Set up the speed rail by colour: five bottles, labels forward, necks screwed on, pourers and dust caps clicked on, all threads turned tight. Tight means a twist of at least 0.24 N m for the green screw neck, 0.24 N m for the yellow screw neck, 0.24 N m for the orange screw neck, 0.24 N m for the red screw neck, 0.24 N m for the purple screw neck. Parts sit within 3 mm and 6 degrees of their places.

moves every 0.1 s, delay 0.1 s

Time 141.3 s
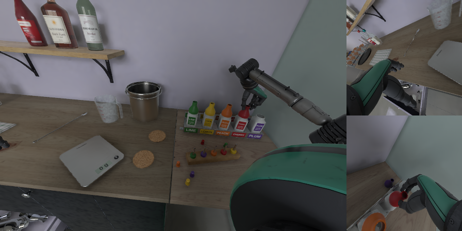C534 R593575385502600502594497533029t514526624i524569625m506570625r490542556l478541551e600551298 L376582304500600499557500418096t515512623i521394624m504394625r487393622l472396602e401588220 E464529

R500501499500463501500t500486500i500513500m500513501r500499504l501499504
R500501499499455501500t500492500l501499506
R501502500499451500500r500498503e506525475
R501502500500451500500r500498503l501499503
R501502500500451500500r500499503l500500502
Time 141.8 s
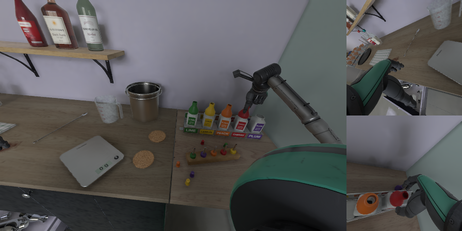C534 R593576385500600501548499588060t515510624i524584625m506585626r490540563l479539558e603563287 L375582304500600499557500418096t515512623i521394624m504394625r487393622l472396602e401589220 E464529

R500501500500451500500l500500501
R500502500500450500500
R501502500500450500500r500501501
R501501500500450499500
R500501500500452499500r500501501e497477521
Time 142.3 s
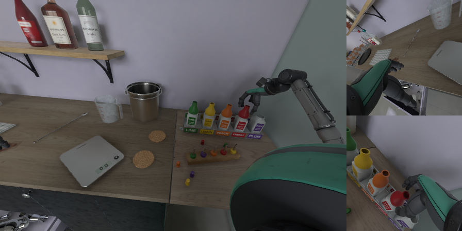C534 R593577385499600500462499593060t515509624i524584625m506585626r490540565l479539560e602563289 L375582304500600499557500418096t515512623i521394624m504394625r487393622l472396602e401589220 E464529

R500501500500458499500
R500502500500468500500
R500508500500481500500
R501514500t500503500i500497500m500497500
R501518500t500505500i500495500m500495500
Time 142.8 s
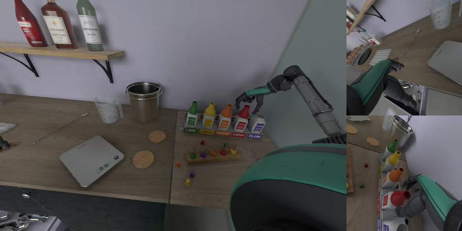C534 R593580385500600500418500558060t515509624i524584625m506584626r490540566l479539560e601555296 L375582304500600499558500418096t515512623i521394624m504394625r487393622l472396602e401589220 E464529

R501517499t500505500i500495500m500495500
R501511499t500504500i500495500m500495500
R500504500t500504500i500495500m500494500
Rt500504500i500501500m500500499
Rt500502500i500499500m500498499
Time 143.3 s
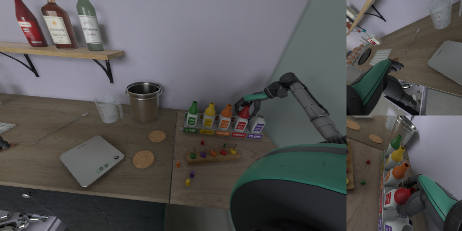C534 R593585385500600500418500558048t515515624i524578625m506578626r490540566l479539560e601557295 L375582304500600499558500418096t515512623i521394624m504394625r487393622l472396602e401589220 E464529

R501500500500502500500t501511499i499495500m500495499r500500498l500500498
R500500500500512500500t501518497i499490499m500490498r500500497
R500500499500525500500t501520496i499490499m500489498r500500497l501500497e506516482
R500500499500537500500t501521495i499489498m500488497r500500497
R500501499500546500500r500500497l501501498
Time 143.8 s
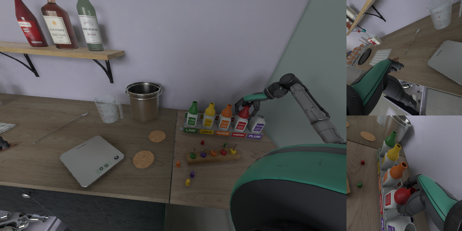C534 R593585385500600500434500575045t515517624i524577625m507578625r490540563l479539557e602563289 L375582304500600499558500418096t515512623i521394624m504394625r487393622l472396602e401589220 E464529

R500500499500550500500t502520496r500500497l501501498
R500500499500551500500r500500497l500500498
R499500499500550500500l500500498
R499500499500550500500r500501497l500500498e502493503
R499500500499551500500
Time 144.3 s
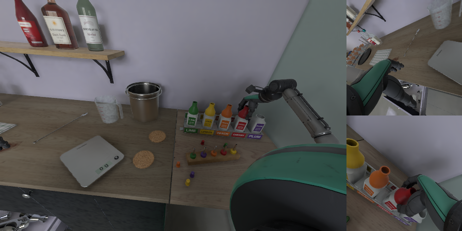C534 R593586385499600500516500599045t515518624i524577625m507578625r490540559l479540553e604567283 L375582304500600499558500418096t515512623i521394624m504394625r487393622l472396602e401589220 E464529

R499500500499551500500m499488497l500501498
R499500500499551500500
R499500500499551500500t503520496r499501499e492468532
R499500500499551500500
R499501500499551500500
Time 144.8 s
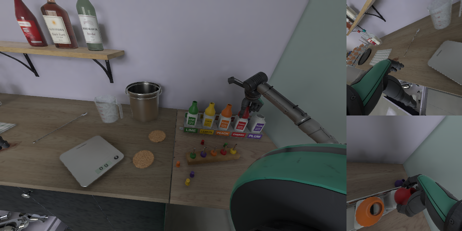C534 R593586385499600500588500548045t515517624i524577625m506578625r490542556l478541551e601553296 L375582304499600499558500418096t515512623i521394624m504394625r487393622l472396602e401589220 E464529

R500500500499551500500r500502499l500501500
R500500501499549500500
R500500501500543500500
R499499501500534500500t501516497i499492499m500491498
R500499500500519500500t500505500i500497500m500497500
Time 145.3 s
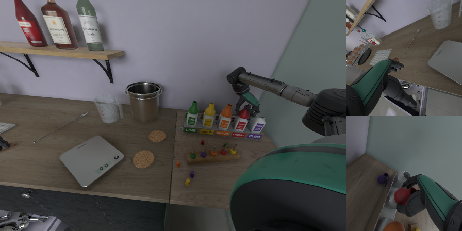C534 R593586386500600500594500467045t516517624i524577625m506577625r490543556l478542551e588531312 L376582304500600499558500418096t515512623i521394624m504394625r487393622l472396602e401589220 E464529

R500499500t500499500i500501500m500501500r500499500
R500499500500498501500t501499500i500501500m500501500
R499499500500493501500t501499500i500502500m500502500
R499499500500487500500t500498500i500502500m500502500
R500499500500481500500t500494500i500505500m500505500r500500501l500499501
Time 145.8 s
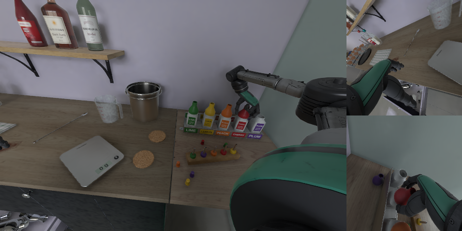C534 R593585386500600500593500463050t516515624i524580625m506580625r490542556l478542551e588531312 L375582304500600499558500418096t515512623i521394624m504394625r487393622l472396602e401589220 E464529

R501500499500474500500i500505500r500499502l500498503
R501501499500468500500t499496500r500498506l501498505
R501502499500460500500i499501500r500499504l501499503e524547472
R500501500500452500500l501498503
R502500499501448500500r500500502l501499503
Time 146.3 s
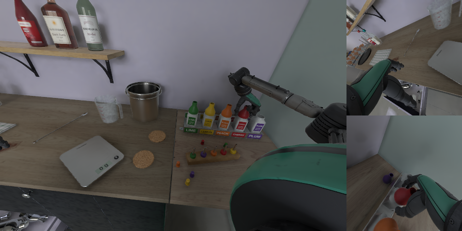C534 R593586386499600499598501519061t515509624i524585625m506584625r490541561l478540556e599550299 L375582304500600499557500418096t515512623i521394624m504394625r487393622l472396602e401589220 E464529

R501500499501446500500e513542463
R501500498501446500500r500500502
R501500499500446500500r500500502l500500501
R500500500500447500500r500500502l500500501
R501500500501447500500r500500502
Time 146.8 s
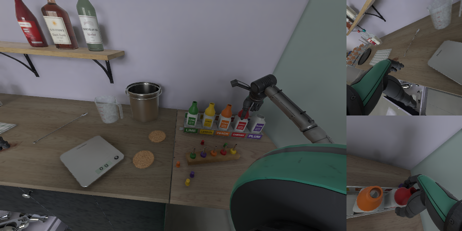C534 R593586385500600499540501592061t515509624i523585625m506584625r490541564l479539559e603567285 L375582304500600499558500418096t515512623i521394624m504394625r487393622l472396602e401589220 E464529

R501500500501446500500e501502496
R501500500500446501500
R500500500500446501500
R500499500500447501500t500503500i500497500m500497500
R500499500501454500500t500505500i500495500m500495500
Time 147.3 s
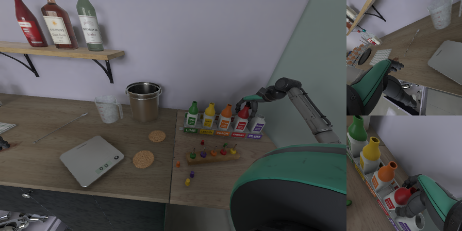C534 R593586385500600499449500586061t515509624i523585625m506584625r490541565l479539559e602563289 L375582304500600499558500418096t515512623i521394624m504394625r487393622l472396602e401589220 E464529

R500498501501464500500t500505500i500495500m500495500
R500499500501480500500t500504500i500495500m500495500
R501499500500493500500t500504500i500495500m500495500
R501500499t500504500i500495500m500495500
R500500499500502500500i500499500m500499500
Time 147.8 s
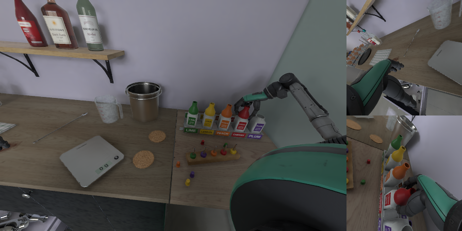C534 R593586386500600500418500557048t515514625i523577625m506577626r490541565l479539559e600557296 L375582304500600499558500418096t515512623i521394624m504394625r487393622l472396602e401589220 E464529

R500501500500512500500t501512498i500496499m500496498r500500498l500501499
R500501500500524500500t502520497i499492499m500492498r500500497l501500497
R500501499500537499500t502520496i499490498m500490497l501501497e507521475
R500500499500546499500t502521496i499488498m500488497r500500497
R500500499500550500500r500500497l500500498
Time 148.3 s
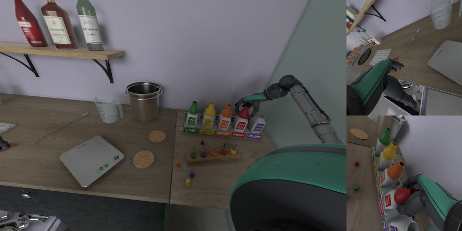C534 R593586385500600500446500584045t515517624i524577625m506577625r490541562l479539556e603565287 L375582304500600499558500418096t515512623i521394624m504394625r487393622l472396602e401589220 E464529

R500500499500551500500l500500498
R499500499500551500500r500500497l500500498
R499500499500550500500
R499500500500550500500t503520496r500501497l500501498e500488511
R499500500499551500500
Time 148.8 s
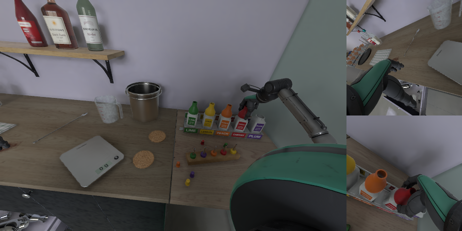C534 R593586385499600500532500595045t514517624i524577625m507577625r490541558l479540553e603566284 L375582304500600499558500418096t515512623i521394624m504394625r487393622l472396602e401589220 E464529

R499500500499551500500
R499500500499551499500r499501499l500501499
R499500500499551499500e490461534
R499500500499551500500
R499500500499551500500
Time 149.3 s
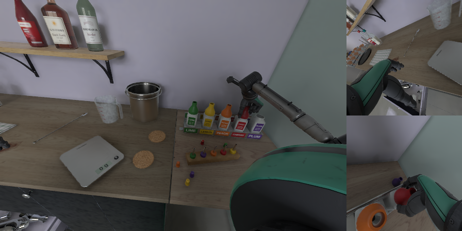C534 R593586386500600501594500533045t514517624i524577625m507577625r490542556l478541551e599550300 L375582304499600499558500418096t515512623i521394624m504394625r487393622l472396602e401589220 E464529

R500500500499550500500
R500500500499543500500
R500499501499534500500t504520496r500501499
R500499501500519500500
R500499501500507500500
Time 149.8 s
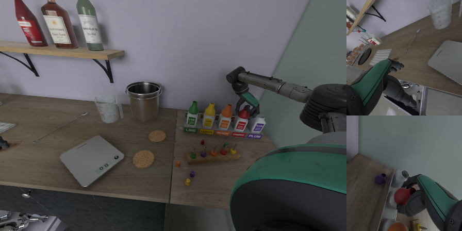C534 R593586385500600500592500461045t515517624i524577625m507577625r490543556l478541551e587531313 L376582304500600499558500418096t515512623i521394624m504394625r487393622l472396602e401589220 E464529

hold
hold
Rt503516498i499491499m499491498
Rt501505500i500497500m500497500
R500499501500497501500t500499500i500501500m500501500
R500499500500493501500t500499500i500501500
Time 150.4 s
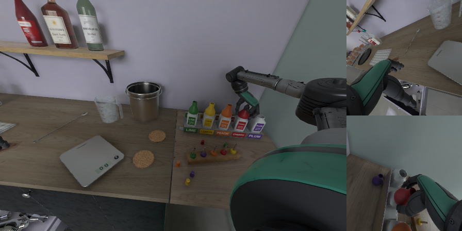C534 R593586386500600500591500459047t515515624i524578625m506577625r490543556l478541551e587531313 L376582304500600499558500418096t515512623i521394624m504394625r487393622l472396602e401589220 E464529

R500499500500486500500t500499500i500502500m500502500
R500499500500480500500t500498500i500502500m500502500
R500500500500475500500t500494500i500505500m500506500r500499501l500499501
R500500499500470500500i500505500r500499502l500499504
R500500499500461500500t500497500r500498506l500499503e522546473
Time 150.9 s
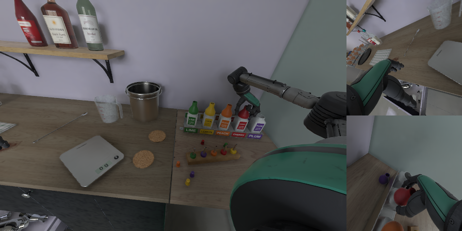C534 R593586385500600500600500496059t515510624i524583625m506583625r490542557l478540553e595540306 L376582304500600499557500418096t515512623i521394624m504394625r487393622l472396602e401589220 E464529

R500500499500453500500r500499504l501499506
R502500499500449500500r500498504l501499504e516548464
R501500499501448500500r500498503l501499504
R501500499501448499500r500499503
R501500499501448499500e506524472
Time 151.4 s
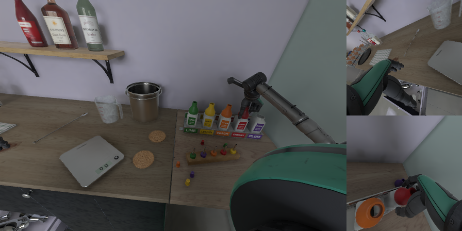C534 R593586386500600500566501575060t515509624i524585625m506584625r490539564l479539559e602563289 L375582304500600499557500418096t515512623i521394624m504394625r487393622l472396602e401589220 E464529

R501500499500448500500r500501501
R501501499500448500500r500501501
R500500500500447501500r500501501
R500500500500447501500
R501500500500448501500r500500501
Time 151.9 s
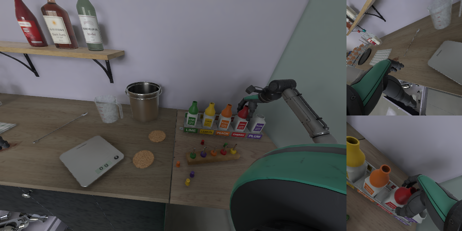C534 R593586385500600499479501598060t515509624i524585625m506584625r490540565l479539560e603568284 L375582304500600499558500418096t515512623i521394624m504394625r487393622l472396602e401589220 E464529

R501500501501449500500t500503500i499497500m500497500
R500499500501456500500t500505500i499495500m500495500
R500499500501465500500i500495500m500495500
R500499500500480500500t500504500i500495500m500495500
R501499500t500504500i500495500m500495500
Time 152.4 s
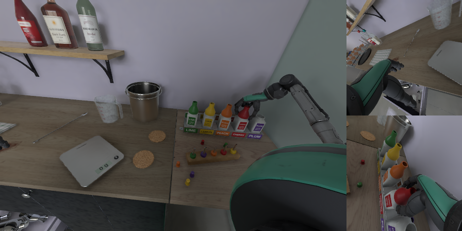C534 R593586385500600500422500562050t515514624i524579625m506579625r490540566l479539560e601559294 L376582304500600499558500418096t515512623i521394624m504394625r487393622l472396602e401589220 E464529

R501499499500499500500t500504500i500495500m500495500
R500500499500502500500t501500500i500499500m500499500
R500500500500513500500t501508499i500497500m500497499r500500499l500500499e504506490
R500501500500527500500t501517497i499493499m500494498r500500497l501500497
R500501499500541499500t501522496i499490498m500491497
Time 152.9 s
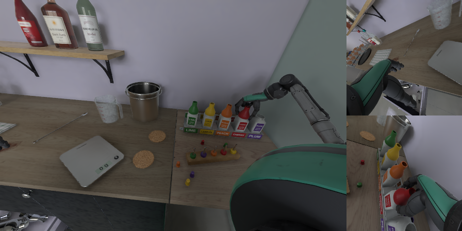C534 R593586385500600500434500575046t515516624i524577626m506576625r490540565l479539558e602562291 L375582304500600499557500418096t515512623i521394624m504394625r487393622l472396602e401589220 E464529

R500500499500551499500r500500497l501501497
R499500499500555500500t503521496i499488498m500489497r500500497l501500497
R499500499500556500500r500500497l500500498
R499500500500556500500r500500497l500500498
R499500500500556500500e501487510
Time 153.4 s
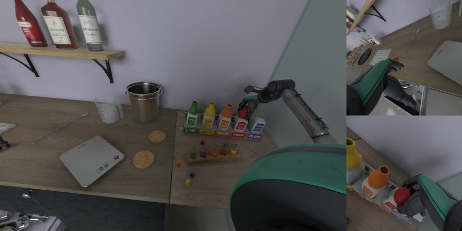C534 R593586385499600500522500597045t514517624i524577625m507576625r490540560l479539554e603568283 L375582304500600499558500418096t515512623i521394624m504394625r487393622l472396602e401589220 E464529

R499500500500556500500r500501497l500501498
R499500500499556499500
R499500501499556499500
R499500501499556500500t504521496r499501499l500501499
R499500501499557500500
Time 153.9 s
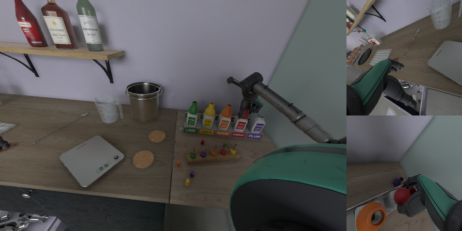C534 R593587386499600501594501535045t512517624i524577625m507576625r490541557l479541552e600554298 L375582304499600499558500418096t515512623i521394624m504394625r487393622l472396602e401589220 E464529

R501499500499556500500t507520496r500501499l500501499
R501498500499548499500e471443533
R500498500499538500500t512520496m499487497r500502499
R499498501499523500500t516521496
Rt521520497i497490498
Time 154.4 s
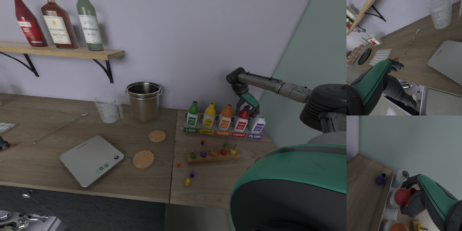C534 R593587386501600500593499464042t502519622i526575625m508577625r490543556l478542551e588531312 L375582304500600499558500418096t515512623i521394624m504394625r487393622l472396602e401589220 E464529

hold
hold
R499497500500500501500t515516499i497492499m498490498
R499497500500497501500t506505500i499497499m499496499
R500497500500494501500t500499500i500501500m500501500
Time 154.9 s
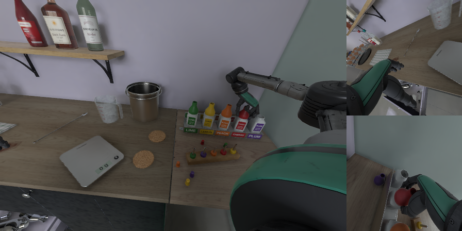C534 R593587386500600500594500467043t502518623i526575625m507577625r490543556l478542551e589532311 L375582304500600499558500418096t515512623i521394624m504394625r487393622l472396602e401589220 E464529

R500497500500492500500t500498500i500501500
R499498500500492500500t500498500i500501500m500502500
R499498499499494500500t500498500i500502500m500502500
R500493499t502495500i500505500m500505500r500499501l500499501
R501486499t507493501i499507500m500506500r500499502l501498503
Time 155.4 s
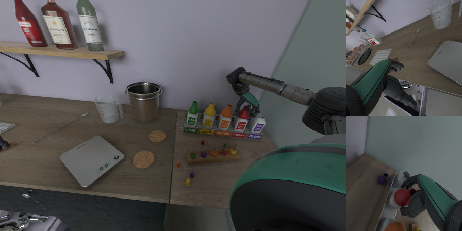C534 R593585386500600500598500478051t503514623i526579625m507581625r490543556l478541551e591534309 L375582304500600499558500418096t515512623i521394624m504394625r487393622l472396602e401589220 E464529

R501478500500499501500t509495501m499504500r500498506l501498505
R500471500499497501500t510505501i498496500m499496500r500498509l501499507
R501464501496493500500m499489500
R504461503494489500500i499495500l500500503
R512471508494488500500t501504500i500495500
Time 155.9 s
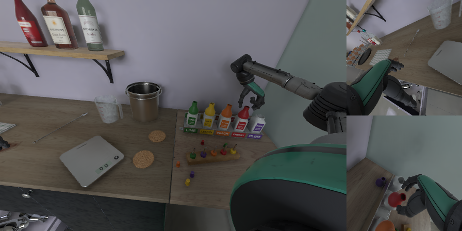C534 R594570386499600495599500487046t514516624i524578625m506575625r490540566l479539559e590530309 L375582304500600499557500418096t515512623i521394624m504394625r487393622l472396602e401589220 E464529

R522486515494488500500t501504500i500495500m500498500
R532502522493487499500
R538512526493485498500t500501500i500499500m500498500
R539523527493483498500t500507499i500497500m500496499r500500499l500500499
R534531524493483497500t500500501i500499500m500499500r500500501l501500500
